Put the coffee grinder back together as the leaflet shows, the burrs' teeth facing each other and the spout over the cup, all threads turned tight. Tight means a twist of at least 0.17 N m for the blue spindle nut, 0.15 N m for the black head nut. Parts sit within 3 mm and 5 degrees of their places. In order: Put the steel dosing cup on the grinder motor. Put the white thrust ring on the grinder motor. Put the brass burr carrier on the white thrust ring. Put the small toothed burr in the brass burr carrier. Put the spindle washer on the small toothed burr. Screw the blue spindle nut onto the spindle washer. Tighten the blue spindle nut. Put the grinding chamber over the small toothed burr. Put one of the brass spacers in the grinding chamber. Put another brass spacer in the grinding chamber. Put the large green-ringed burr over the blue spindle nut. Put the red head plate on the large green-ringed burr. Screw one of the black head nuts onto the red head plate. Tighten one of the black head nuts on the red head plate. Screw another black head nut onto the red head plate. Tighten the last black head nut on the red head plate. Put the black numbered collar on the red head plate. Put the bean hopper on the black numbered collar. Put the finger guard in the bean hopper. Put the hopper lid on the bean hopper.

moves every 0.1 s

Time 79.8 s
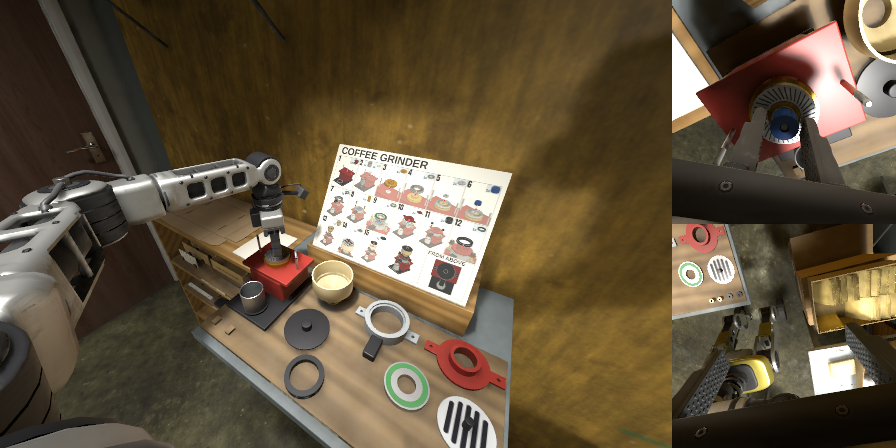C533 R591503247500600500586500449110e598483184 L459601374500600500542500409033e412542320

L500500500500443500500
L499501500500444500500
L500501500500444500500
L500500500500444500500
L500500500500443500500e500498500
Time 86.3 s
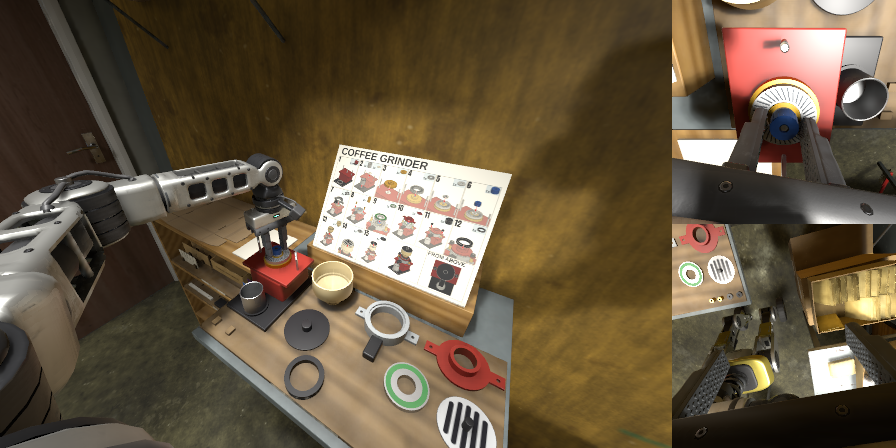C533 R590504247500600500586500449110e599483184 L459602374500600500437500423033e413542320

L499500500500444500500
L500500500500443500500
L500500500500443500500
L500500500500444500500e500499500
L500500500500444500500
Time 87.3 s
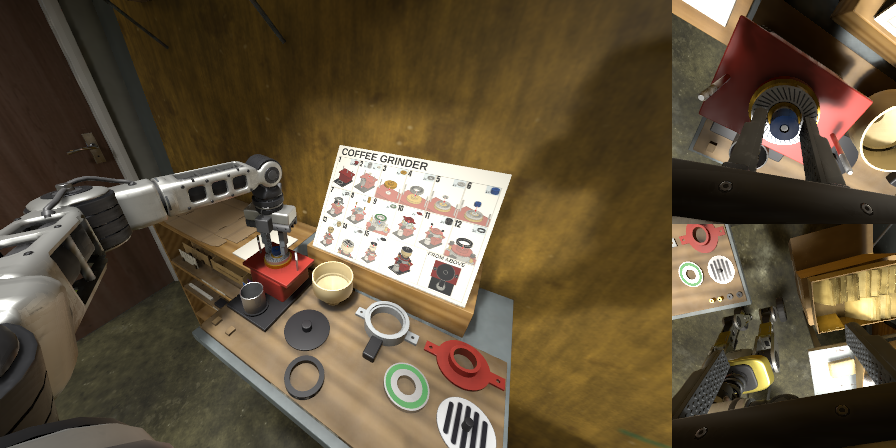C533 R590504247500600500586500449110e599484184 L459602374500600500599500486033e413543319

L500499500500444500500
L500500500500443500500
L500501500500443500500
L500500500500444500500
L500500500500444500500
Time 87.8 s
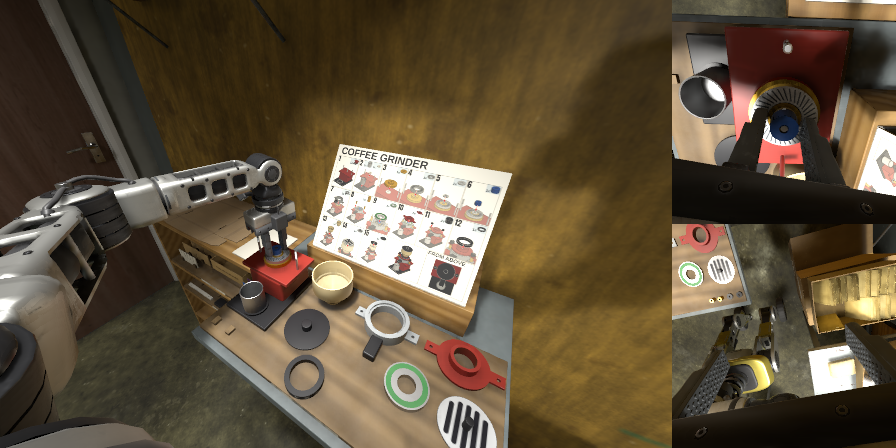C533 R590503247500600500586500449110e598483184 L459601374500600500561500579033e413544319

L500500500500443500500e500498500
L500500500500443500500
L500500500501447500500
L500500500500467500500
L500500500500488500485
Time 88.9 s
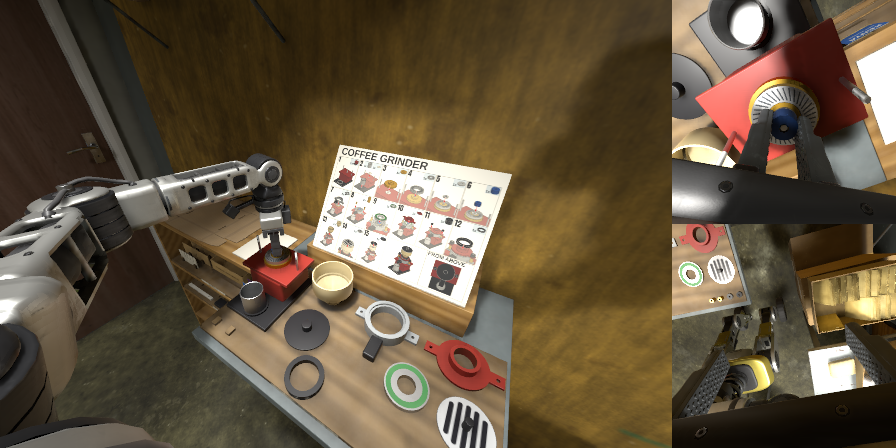C533 R590504247500600500586500449110e599483184 L459602374500600500473500596023e413544319

L500500500500523500500
L500500500500547500500
L500500500500556500500
L500500500500556500500e499496500
L500500500500556500500
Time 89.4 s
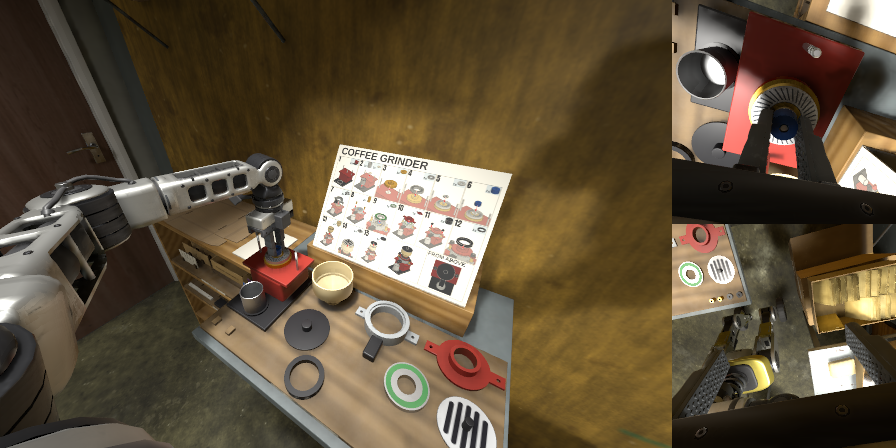C533 R590504247500600500586500449110e599483184 L459602374500600500556500583023e413544319

L500500500500557500500
L500500500500557500500
L500500500500556500500
L500500500500556500500
L500500500500557500500e500498500
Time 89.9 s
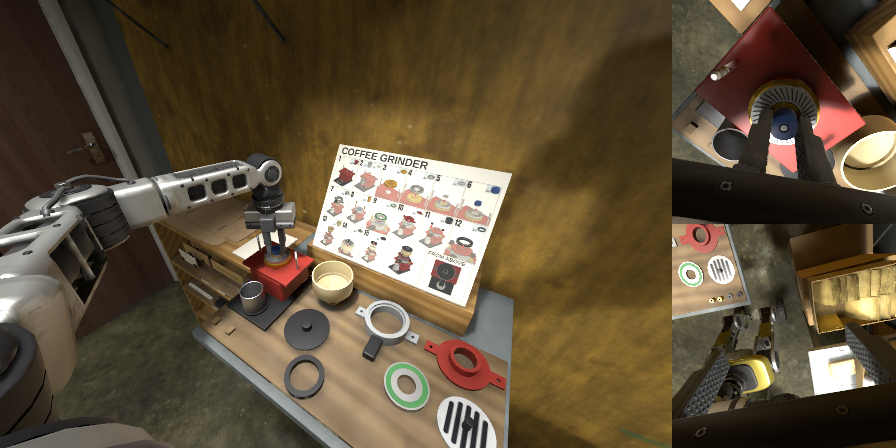C533 R590504247500600500586500449110e598483184 L459601374500600500600500492023e412544319

L500500500500557500500
L500500500500556500500
L500500500500556500500
L500500500499557500500
L500500500499557500500e501497501
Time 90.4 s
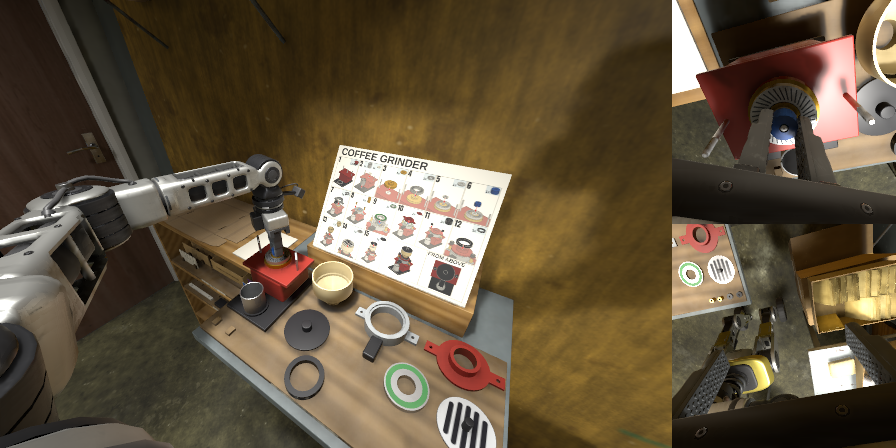C533 R590504247500600500586500449110e599483184 L459602374500600500542500409023e413544319

L500500500500556500500
L500500500500556500500
L500500500500557500500
L500500500500557500500
L500500500500556500500e501498501
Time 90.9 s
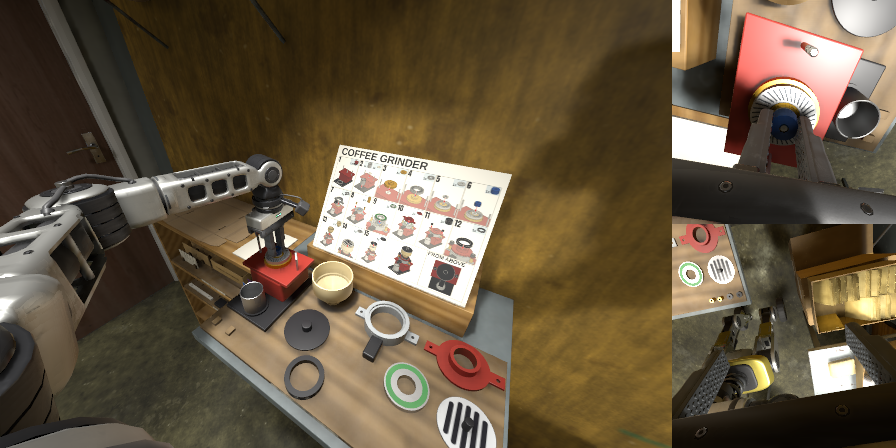C533 R590504247500600500586500449110e599483184 L459602374500600500442500419023e413543319

L500500500500556500500
L500500500500557500500
L500500500500557500500
L500500500500557500500
L500500500500557500500e500496501
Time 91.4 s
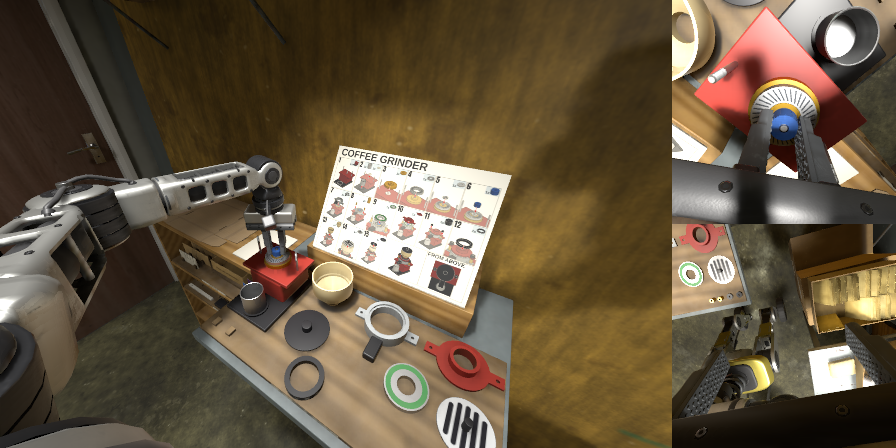C533 R590505247500600500586500449110e599484184 L459602374500600500401500511023e413543319

L500500500500552500500
L500500500500533500500
hold
hold
hold
L500500500500500500510
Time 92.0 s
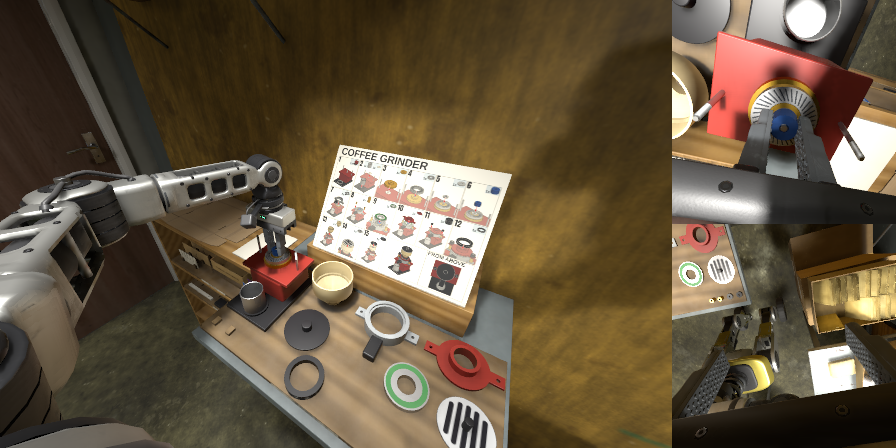C533 R590504247500600500586500449110e599483184 L459602374500600500413500549023e412542320

hold
hold
hold
L500500500500487500500
L500500500500465500500
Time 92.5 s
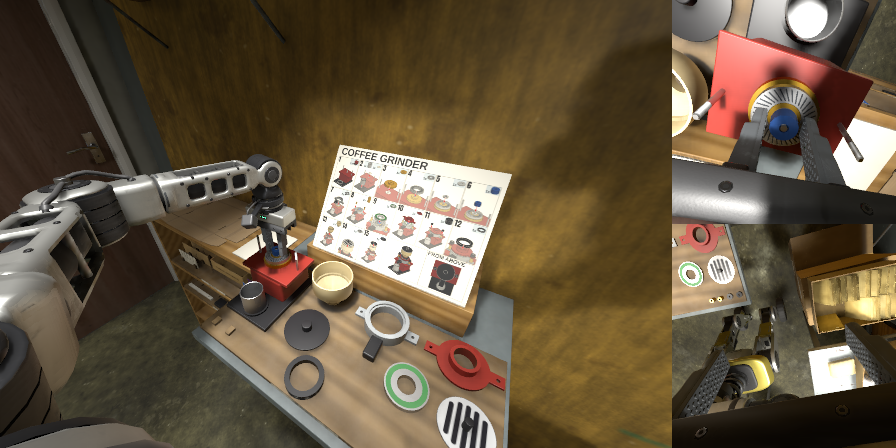C533 R590504247500600500586500449110e599483184 L459602374500600500409500542033e412542320

L500500500500449500500
L500500500500444500500
L500500500500444500500
L500500500500444500500e501499501
L500501500499444500500
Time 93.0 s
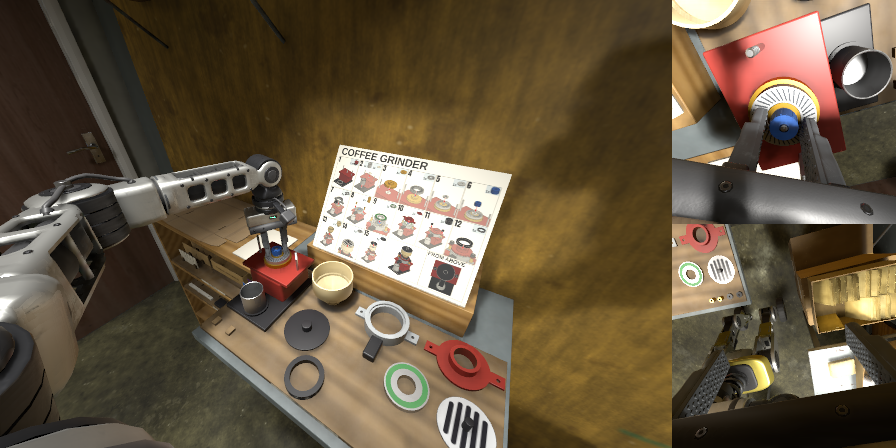C533 R590504247500600500586500449110e599483184 L459602374500600500416500446033e412543319

L500500500500443500500
L500500500500443501500
L499500500500444500500e500497501
L500500500500444500500
L500500500500443500500
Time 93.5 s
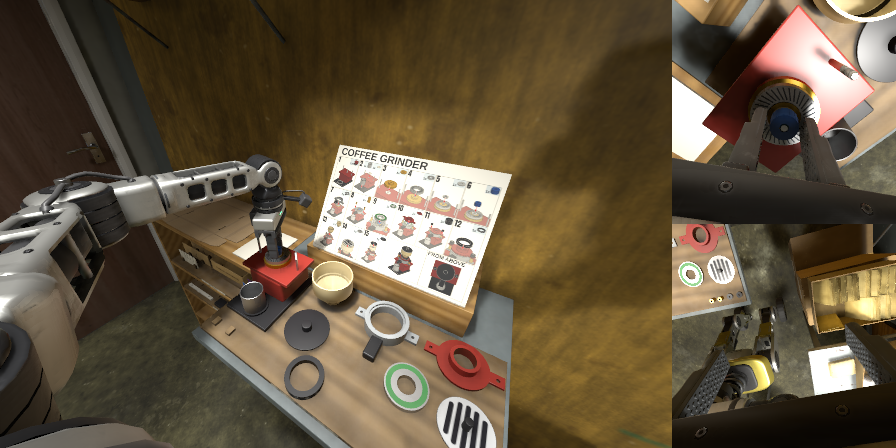C533 R590504247500600500586500449110e599483184 L459602374500600500505500400033e412542319

L500500500500443500500
L500500500500444500500
L500500500500444500500
L500500500500444500500
L500500500500443500500e500499500
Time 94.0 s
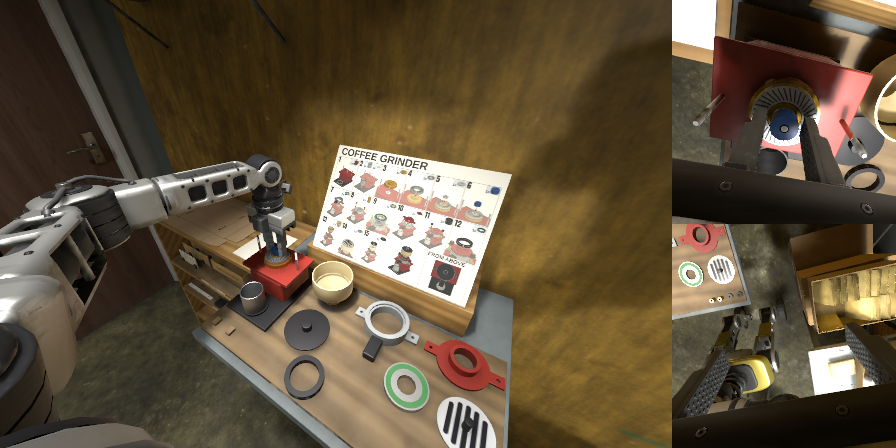C533 R590504247500600500586500449110e599483184 L459602374500600500590500455033e413544319

L500500500500443500500
L500500500500444500500
L500500500500444500500
L500500500500443500500
L500500500500443500500e499497500
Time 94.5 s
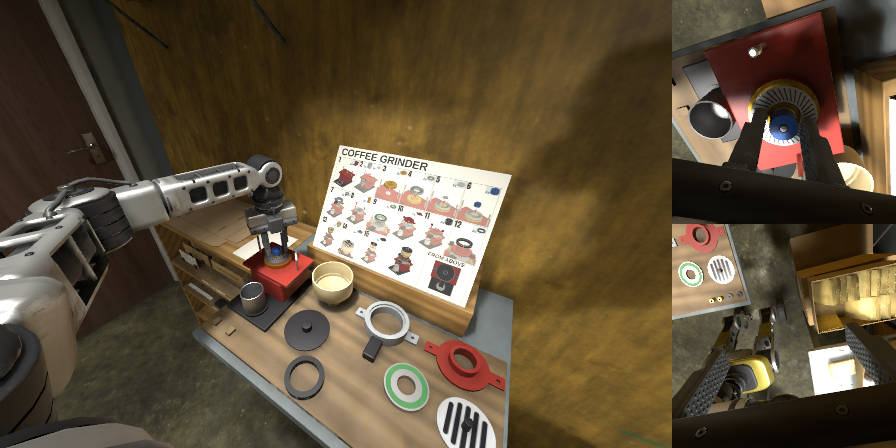C533 R590504247500600500586500449110e599483184 L459602374500600500583500556033e413545319

L500500500500444500500
L500499500501444500500
L500500500500443500500
L500500500500443500500
L500500500500456500500
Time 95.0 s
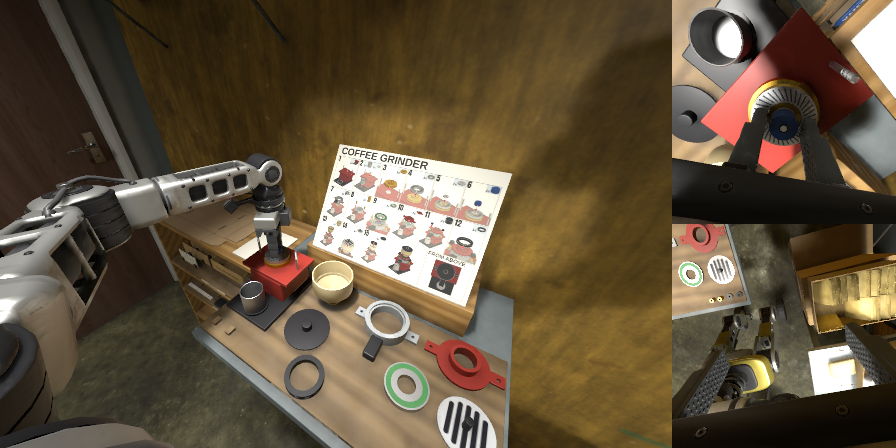C533 R590504247500600500586500449110e599483184 L459602374500600500491500600033e413544319

L500500500500479500500
L499501500500495500485
hold
L500500500
hold
L500500500500500500492
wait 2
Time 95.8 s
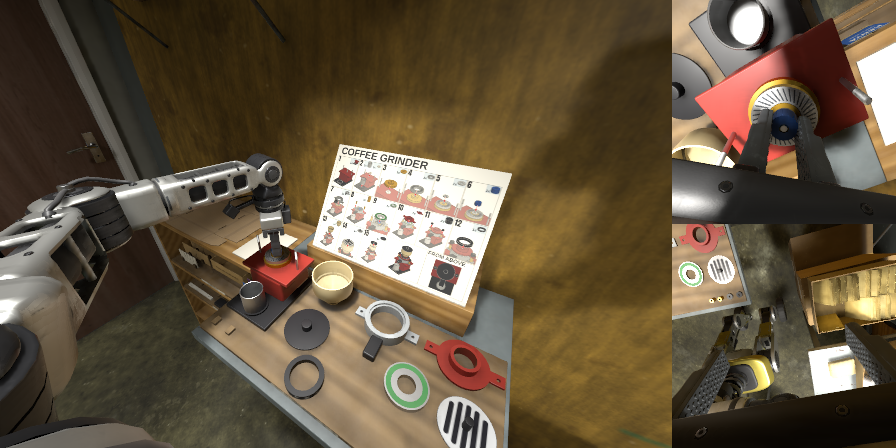C533 R590504247500600500586500449110e599483184 L459602374500600500473500596023e413544319

L500500500500524500500
L500500500500547500500
L500500500500555500500e499497499
L500500500500556500500
L500500500500557500500
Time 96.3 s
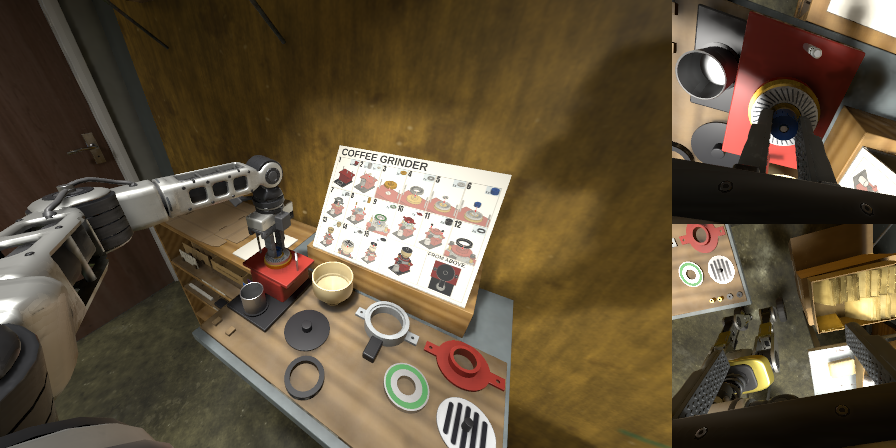C533 R590504247500600500586500449110e599483184 L459602374500600500556500583023e413544319

L500500500500557500500
L500500500500556499500
L500500500500556499500e499497500
L500500500500557500500
L500500500500557500500
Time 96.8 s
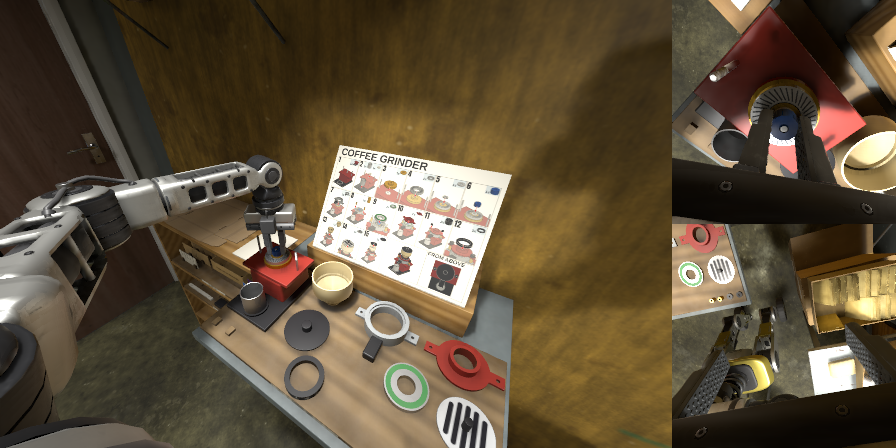C533 R590504247500600500586500449110e599483184 L459602374500600500600500492023e413544319

L500500500500557500500
L500500500500556500500
L500500500500556500500e500496501
L500500500500557500500
L500500500499557500500
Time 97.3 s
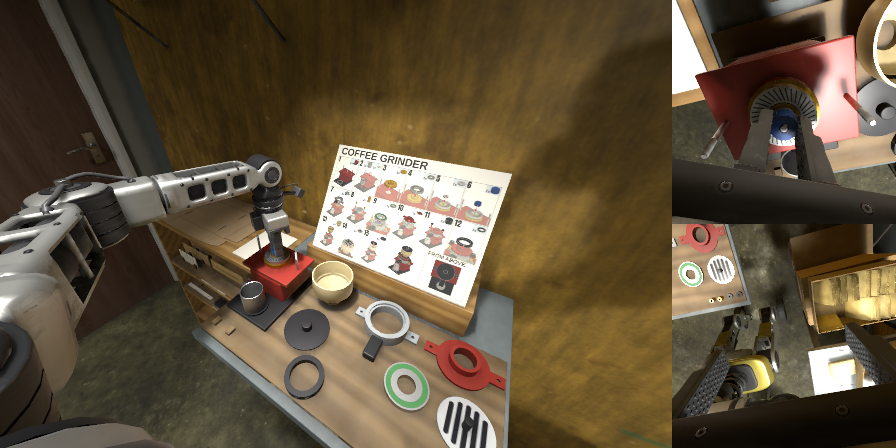C533 R591504247500600500586500449110e599483184 L459602374500600500542500409023e412543319

L500500500499556500500
L500500500500556500500
L500500500500557500500
L500500500500557500500
L500500500500556500500e500498500
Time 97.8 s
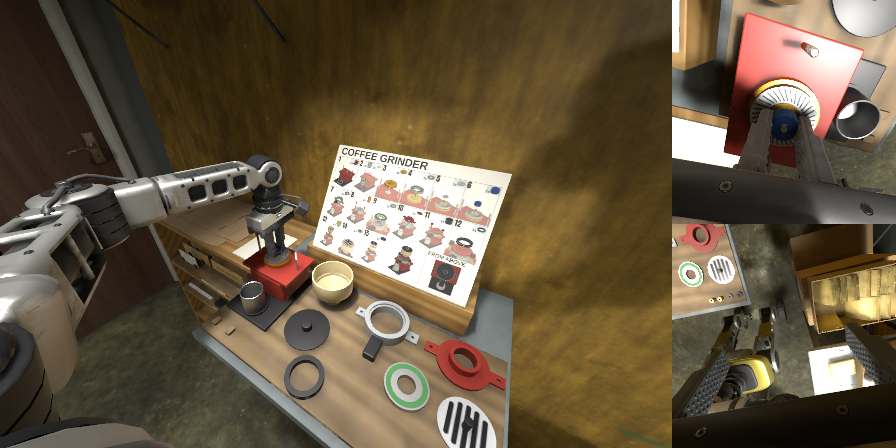C533 R590504247500600500586500449110e599483184 L459602374500600500442500419023e413543319

L500500500500556500500
L500500500500557500500
L500500500500557500500
L500500500500557500500e500496501
L500500500500556500500
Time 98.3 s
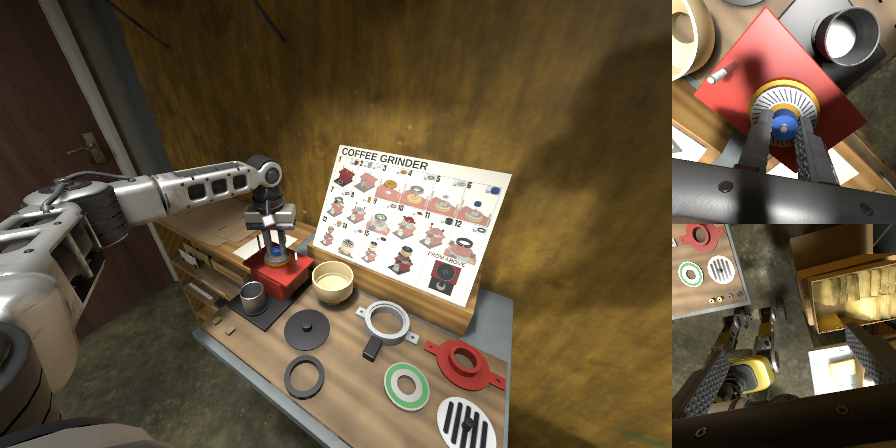C533 R591504247500600500586500449110e599483184 L459602374500600500401500511023e413542320

L500500500500552500500
L500500500500533500500
L500500500500513500500
hold
hold
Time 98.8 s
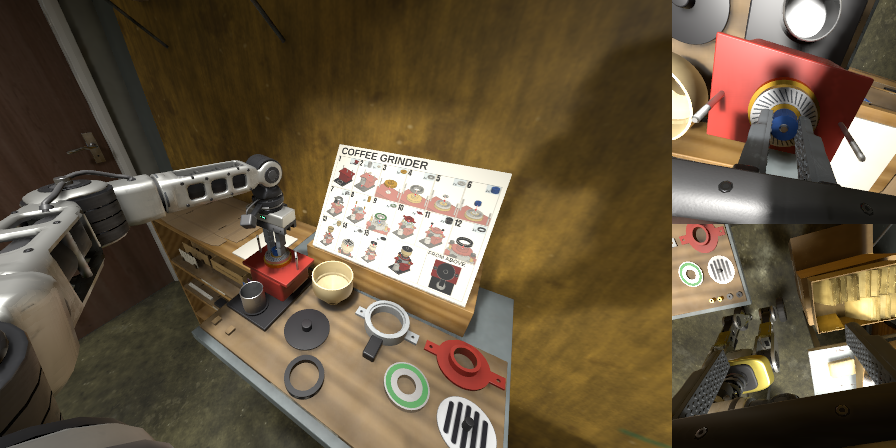C533 R590504247500600500586500449110e599483184 L459602374500600500413500549023e412542320

L500500500500499500510
hold
hold
hold
L500500500500496500500
L500500500500477500500
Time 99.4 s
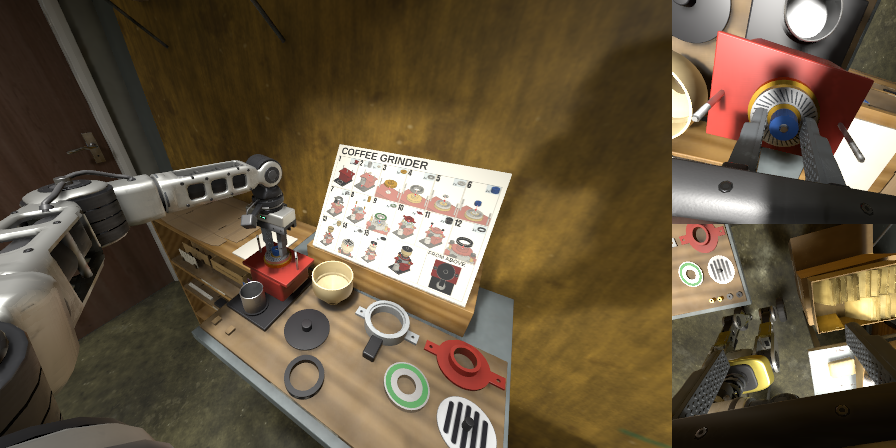C533 R590504247500600500586500449110e599483184 L459602374500600500412500547033e412542320

L500500500500455500500
L500500500500445500500
L500500500500443500500
L500500500500443500500e501498501
L500500500500443500500
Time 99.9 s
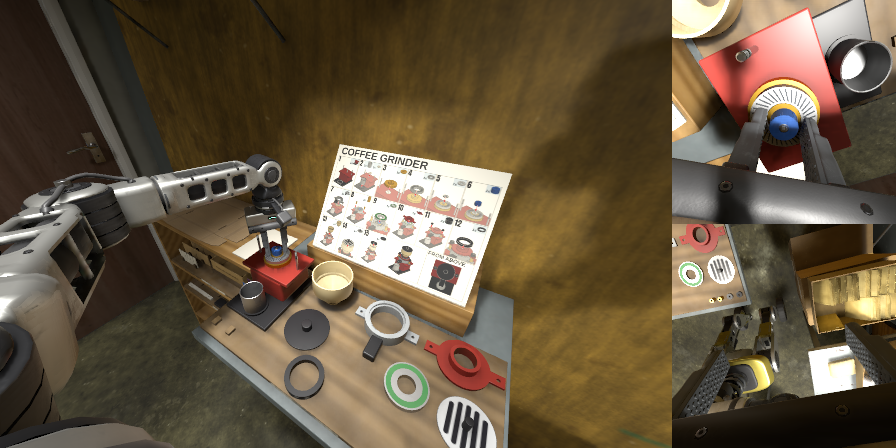C533 R590504247500600500586500449110e599483184 L459602374500600500411500454033e412542319

L500500500500443500500
L500500500500443500500
L500500500500443500500
L500500500499442500500e501499501
L500500500499442500500
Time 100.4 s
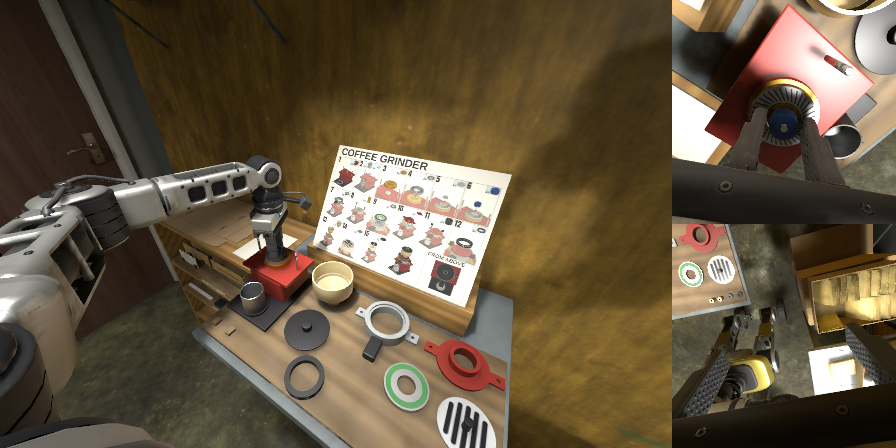C533 R590504247500600500586500449110e599483184 L459603374500600500498500400033e413543319

L500500500500443500500
L500500500500443500500
L499500500500443500500
L500500500500443500500e500499500
L500500500500443500500
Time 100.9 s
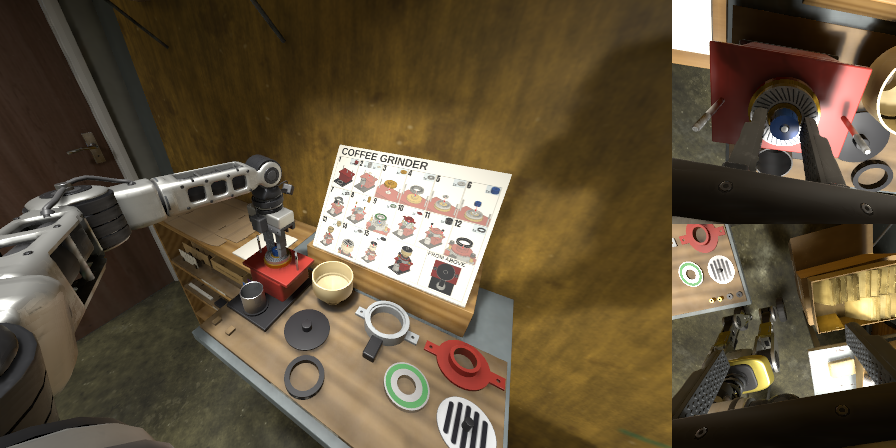C533 R590504247500600500586500449110e599483184 L459602374500600500586500450033e412543319

L500500500500443500500
L500500500500443500500
L500500500500443500500
L500500500500442500500e500497501
L500500500500442500500
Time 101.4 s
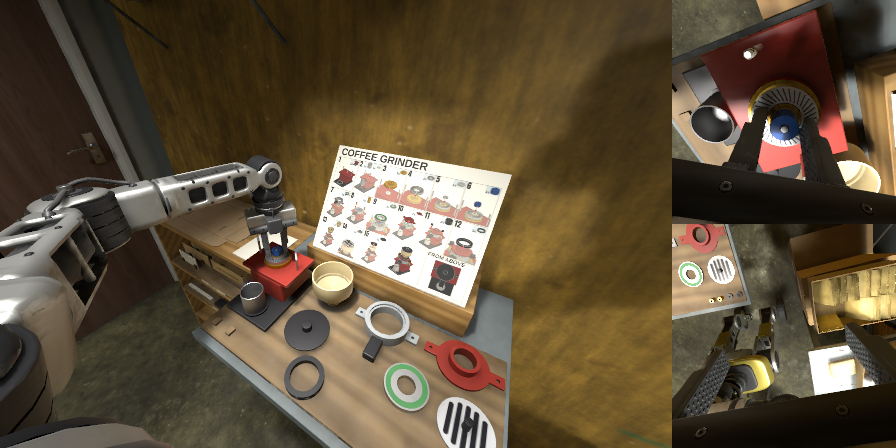C533 R590504247500600500586500449110e599484184 L459603374500600500585500552033e413544319

L500499500500447500500
L500500500500467500500
L500501500500488500485
hold
hold
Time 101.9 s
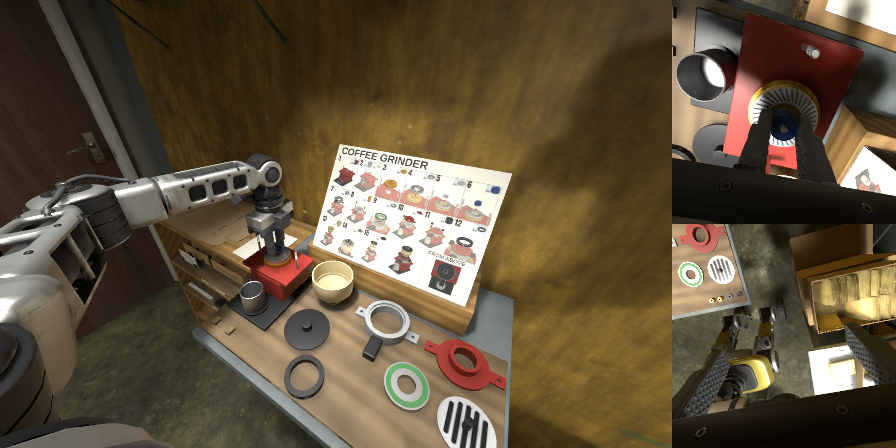C533 R590504247500600500586500449110e598483184 L459602374500600500549500587023e413543319

hold
L500500500500500500492
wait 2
L500500500500521500500
L500500500500542499500
L500500500500550500500
L500500500500551500500
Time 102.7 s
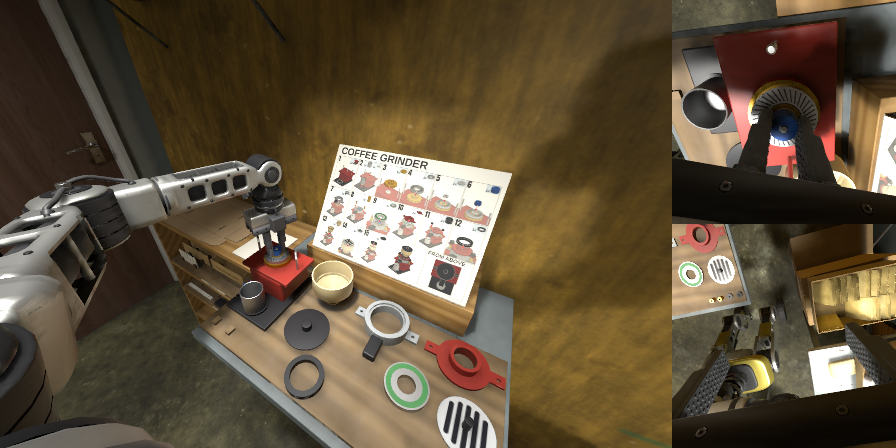C533 R590504247500600500586500449110e598483184 L459602374500600500584500554023e412544319

L500500500500551500500
L500500500500550500500e500497500
L500500500500550500500
L500500500500551500500
L500500500500551500500
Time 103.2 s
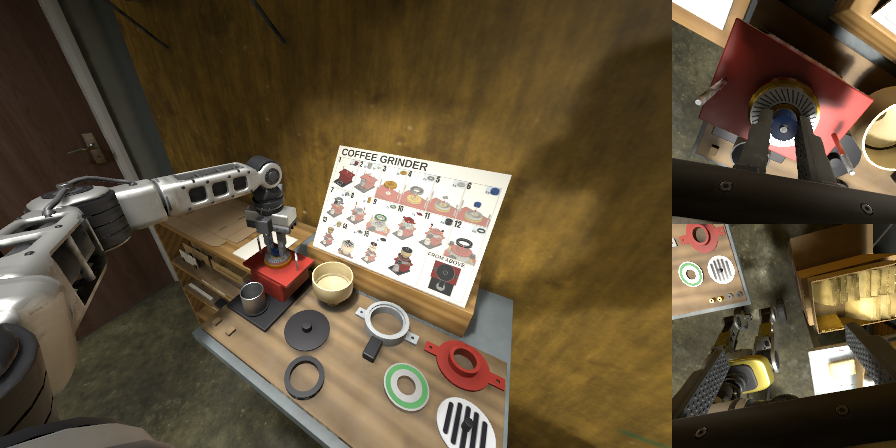C533 R590504247500600500586500449110e599483184 L459603374500600500593500463023e413544319

L500500500500551500500
L499500500500551500500
L499500500500551500500e500496501
L499500500500550500500
L499500500500550500500
